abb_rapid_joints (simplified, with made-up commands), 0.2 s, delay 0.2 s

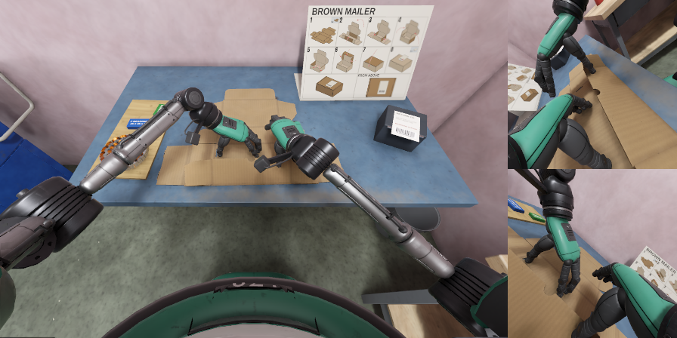R joints 17 30 -39 119 -1 -57 39, 490 -58 889, 36 11 -93, 90 24 37, 96, tips 17 -14 122, 21 104 125, 4 106 125, -13 107 122, -28 102 103. L joints 46 25 -46 78 76 -73 -60, 499 49 835, 1 -2 -100, -1 100 -2, 96, tips 15 11 123, 21 -104 125, 3 -109 124, -12 -106 122, -28 -105 102. Torso joints 292. Base. Head 0 52. Camera 102 1 1335, 56 0 -83, 0 -100 0
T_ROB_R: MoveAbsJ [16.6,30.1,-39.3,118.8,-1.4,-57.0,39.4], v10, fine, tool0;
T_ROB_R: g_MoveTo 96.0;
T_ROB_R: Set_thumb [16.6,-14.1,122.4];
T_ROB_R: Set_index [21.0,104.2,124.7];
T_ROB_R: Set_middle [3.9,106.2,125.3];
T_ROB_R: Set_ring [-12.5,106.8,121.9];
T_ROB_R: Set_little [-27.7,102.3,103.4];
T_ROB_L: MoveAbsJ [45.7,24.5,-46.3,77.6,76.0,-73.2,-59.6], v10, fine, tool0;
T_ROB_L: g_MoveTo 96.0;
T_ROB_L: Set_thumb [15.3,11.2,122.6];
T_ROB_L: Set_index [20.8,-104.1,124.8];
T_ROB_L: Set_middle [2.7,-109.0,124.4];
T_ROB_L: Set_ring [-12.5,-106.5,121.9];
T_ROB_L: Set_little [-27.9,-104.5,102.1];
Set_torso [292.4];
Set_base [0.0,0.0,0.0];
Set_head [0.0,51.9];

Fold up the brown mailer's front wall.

T_ROB_R: MoveAbsJ [15.7,35.7,-38.3,125.4,5.8,-59.3,36.4], v150, fine, tool0;
T_ROB_R: g_MoveTo 94.2;
T_ROB_R: Set_thumb [8.9,-3.2,124.7];
T_ROB_R: Set_index [21.1,106.1,124.5];
T_ROB_R: Set_middle [3.9,106.4,125.3];
T_ROB_R: Set_little [-28.1,104.5,101.9];
T_ROB_L: MoveAbsJ [45.8,24.1,-47.3,76.3,75.4,-73.8,-60.0], v50, fine, tool0;
T_ROB_L: g_MoveTo 87.5;
T_ROB_L: Set_thumb [15.1,7.9,122.7];
T_ROB_L: Set_index [20.8,-106.0,124.6];
T_ROB_L: Set_middle [8.0,-97.5,127.5];
T_ROB_L: Set_little [-27.9,-104.7,102.2];
